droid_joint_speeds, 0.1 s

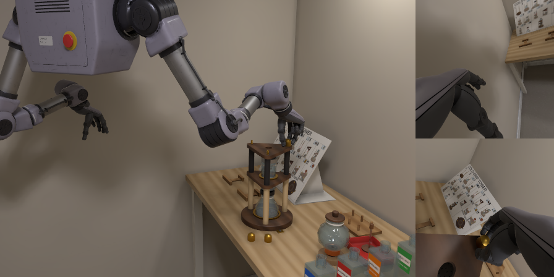R joints 9 25 95 13 -69 18, 530 -446 299, -1 -1 -100, 96 -27 0, 29, tips 15 25 124, 22 69 125, 5 69 126, -11 41 62, -27 38 56. L joints -27 14 133 7 -68 10, 333 306 291, 0 -1 -100, -100 1 0, 96, tips 15 12 123, 26 -105 124, 5 -106 125, -16 -106 122, -40 -102 103. Torso joints 777. Base. Camera -827 -835 706, 85 45 -27, 47 -88 -1

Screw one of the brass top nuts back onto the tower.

[0.16, 0.50, -0.29, 1.78, 0.01, -2.15, 0.69, 0.001, -0.012, 0.000, 0.000, 0.000, 0.000, 0.000, 0.000, 0.000, 0.000, 0.000, 0.000, 0.000, 0.000, 0.000, -0.01, 0.01, 0.00, 0.00, 0.00, 0.01, 0.00, 0.000, 0.000, 0.000, 0.000, 0.000, 0.000, 0.000, 0.000, 0.000, 0.000, 0.000, 0.000, 0.000, 0.000, 0.000, 0.000, 0.000, 0.000, 0.00]
